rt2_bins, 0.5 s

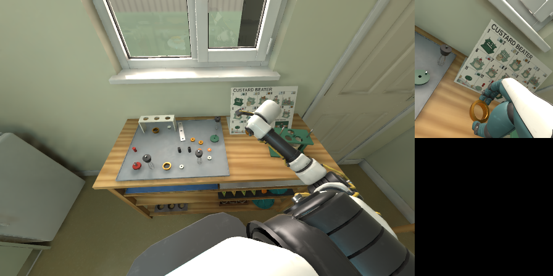R 433 -460 1031, 0 0 -100, 83 -56 0, 40, tips 15 19 124, 23 74 126, 6 73 125, -10 42 56, -22 42 51. Base. Head -25 48. Camera 63 -39 1542, 61 -28 -74, -42 -91 0

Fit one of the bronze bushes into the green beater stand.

0 128 128 128 128 128 128 188 128 128 128 128 128 128 128 128 128 128 128 128 128 128 128 153 99 76 128 128
